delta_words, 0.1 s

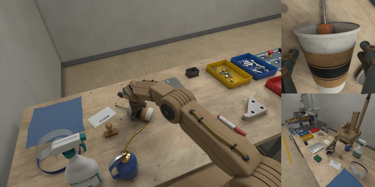R -54 591 567, -3 90 43, 42 -38 82, 95, tips 0 -55 123, 10 56 124, -10 55 124. Camera 642, -4 66 75, 100 7 0

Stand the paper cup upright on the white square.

R left 1 down 10 away 5 tipaway 0t500501500i500499500m500499500
